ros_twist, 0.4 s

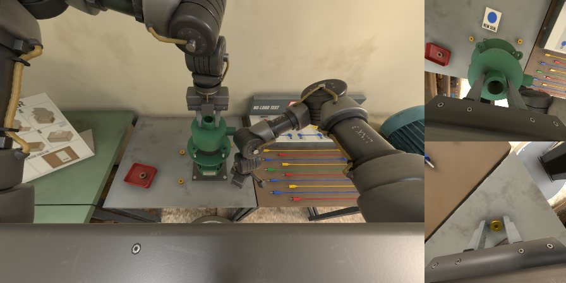R 351 -123 16, 0 0 -100, -87 48 0, 36. L 444 11 319, 0 0 -100, 0 -100 0, 44. Base. Head 0 55. Camera 123 0 668, 57 0 -82, 0 -100 0

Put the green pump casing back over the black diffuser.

right_twist: {linear: {x: 0.000, y: 0.000, z: 0.000}, angular: {x: 0.00, y: 0.00, z: 0.00}}
right_gripper: {position: 0.036}
left_twist: {linear: {x: -0.001, y: 0.000, z: -0.057}, angular: {x: 0.00, y: 0.00, z: 0.00}}
left_gripper: {position: 0.034}
cmd_vel: {linear: {x: 0.000, y: 0.000}, angular: {z: 0.000}}
head: {pan: 0.00, tilt: 0.00}
